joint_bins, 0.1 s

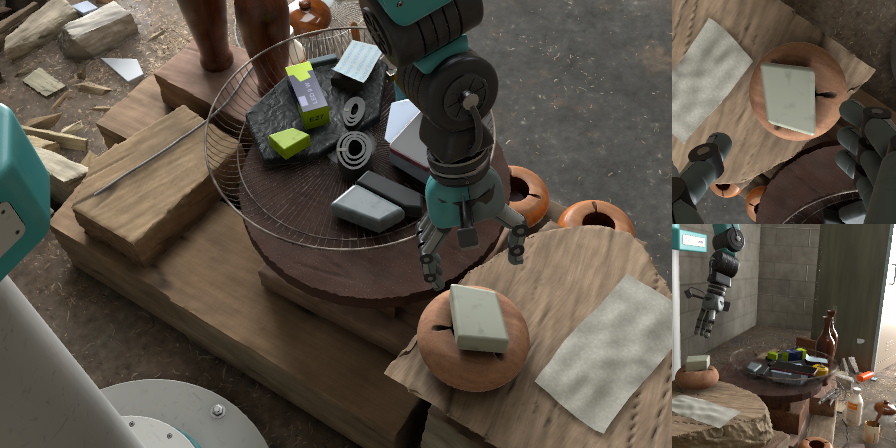R joints 31 86 82 20 9 -159, 395 -338 570, -14 -30 -94, -59 79 -16, 71, tips 0 -43 122, 19 42 124, 0 42 123, -19 42 123. Camera -34 -481 1302, 44 34 -83, 54 -84 -5

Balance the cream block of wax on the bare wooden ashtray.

127 126 130 128 128 129 198 128 127 128 128 129 128 128 129 128 128 129 128
